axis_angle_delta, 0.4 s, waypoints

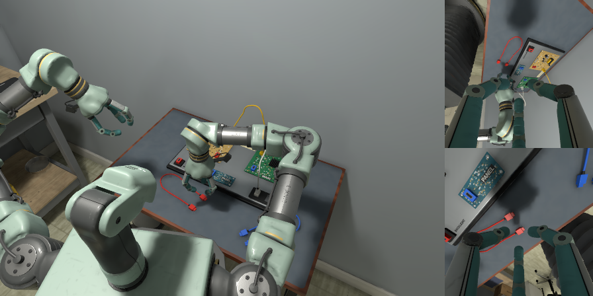R 432 -37 958, 0 0 -100, -100 8 0, 36, tips 0 -26 146, 23 13 146, -22 13 146. L 470 203 1171, 19 -48 -86, 87 48 -7, 36, tips 0 26 147, 23 -13 146, -23 -13 146. Base. Camera -158 -182 1744, 70 9 -71, 14 -99 1

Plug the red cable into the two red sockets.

right position: -0.6 0.7 -4.6; rotation: 0.07 0.01 1.00 5.0; gripper: 3.6; thumb: 0.0 0.0 0.0; index: 0.0 0.0 0.0; middle: -0.1 0.0 0.0
left position: 0.0 3.8 0.5; rotation: -0.24 -0.60 -0.76 8.9; gripper: 3.6; thumb: 0.0 0.0 0.0; index: 0.0 0.0 0.0; middle: -0.1 0.0 0.0
base: 0.0 0.0 0.0
